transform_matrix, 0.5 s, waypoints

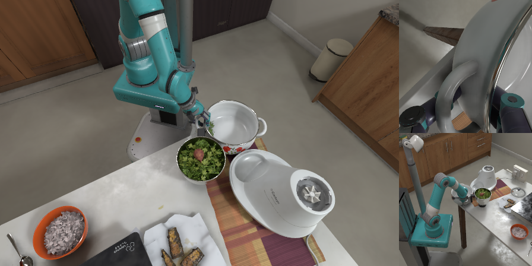R 247 327 61, -8 46 -88, -15 87 47, 1, tips 0 -11 122, 10 6 123, -10 4 123. Camera 680 390 705, -51 -9 -85, -25 97 5
matrix: -0.985 -0.153 -0.081 0.247 -0.173 0.870 0.461 0.327 0.000 0.469 -0.883 0.061; gripper: 0.001; thumb: 0.000 -0.011 0.122; index: 0.010 0.006 0.123; middle: -0.010 0.004 0.123

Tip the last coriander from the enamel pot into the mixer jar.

matrix: -0.985 -0.152 -0.081 0.248 -0.172 0.870 0.463 0.326 0.000 0.470 -0.883 0.061; gripper: 0.000; thumb: 0.000 0.012 0.109; index: 0.010 -0.015 0.112; middle: -0.010 -0.014 0.112
